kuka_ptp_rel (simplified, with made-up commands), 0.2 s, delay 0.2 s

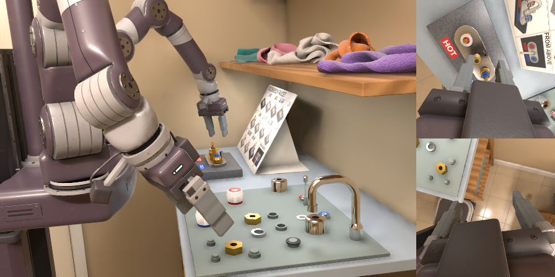R joints 68 3 22 124 50 46 -134, 276 -393 187, 50 23 -83, 43 -90 1, 94. L joints 35 21 21 99 -5 25 24, 416 450 136, 19 18 -97, 82 -58 5, 41. Torso joints 713. Base. Camera 230 -970 423, 10 97 -21, 99 -12 -6

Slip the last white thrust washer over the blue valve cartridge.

L: PTP_REL {A1 -6.44, A2 -11.11, A3 16.97, A4 -5.51, A5 -18.39, A6 -3.32, A7 20.64}
